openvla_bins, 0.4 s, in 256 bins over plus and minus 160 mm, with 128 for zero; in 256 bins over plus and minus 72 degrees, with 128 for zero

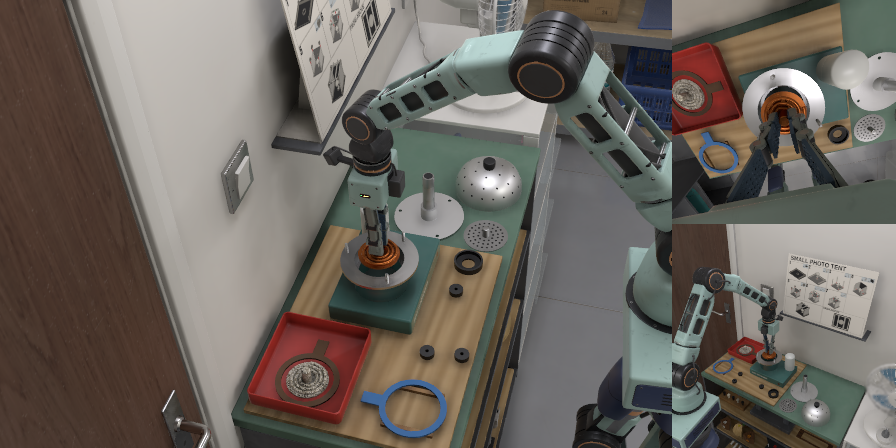R 75 29 1639, 8 71 70, 32 -68 66, 15. Base. Camera 2188, -8 -71 -70

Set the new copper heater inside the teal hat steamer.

131 154 153 128 128 128 0 128 128 128
